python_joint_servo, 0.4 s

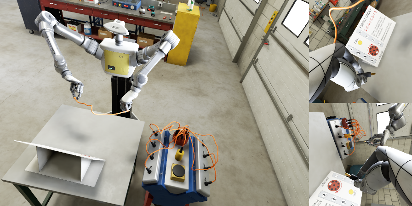R joints 133 67 -133 113 -142 -10 -151, 624 -135 343, 69 18 -70, -11 98 15, 0, tips 17 39 133, 18 59 135, 7 48 68, -11 46 60. L joints 140 62 -147 118 90 -14 37, 658 217 344, 10 9 -99, -80 60 -2, 0, tips 17 -41 133, 17 -62 134, 7 -48 68, -11 -46 60. Torso joints 772. Base. Camera 1496 392 1200, -75 0 -66, -13 98 14
right.servo_j([2.322, 1.171, -2.323, 1.970, -2.485, -0.177, -2.640])
right.gripper.move(0.000)
right.move_thumb(0.017, 0.039, 0.133)
right.move_index(0.018, 0.059, 0.135)
right.move_middle(0.007, 0.048, 0.068)
right.move_ring(-0.011, 0.046, 0.060)
left.servo_j([2.447, 1.082, -2.570, 2.059, 1.565, -0.246, 0.651])
left.gripper.move(0.000)
left.move_thumb(0.017, -0.041, 0.133)
left.move_index(0.017, -0.062, 0.134)
left.move_middle(0.007, -0.048, 0.068)
left.move_ring(-0.011, -0.046, 0.060)
torso.move(0.772)
base.move(0.000, 0.000, 0.000)

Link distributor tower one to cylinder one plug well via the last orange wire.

right.servo_j([2.323, 1.172, -2.325, 1.972, -2.485, -0.176, -2.640])
right.move_thumb(0.014, 0.071, 0.118)
right.move_index(0.025, 0.026, 0.116)
right.move_middle(0.007, 0.048, 0.069)
right.move_ring(-0.011, 0.045, 0.061)
left.servo_j([2.448, 1.082, -2.571, 2.060, 1.561, -0.245, 0.657])
left.move_thumb(0.019, -0.072, 0.118)
left.move_index(0.023, -0.032, 0.119)
left.move_middle(0.007, -0.048, 0.069)
left.move_ring(-0.011, -0.045, 0.061)
base.move(-0.025, 0.083, 0.002)
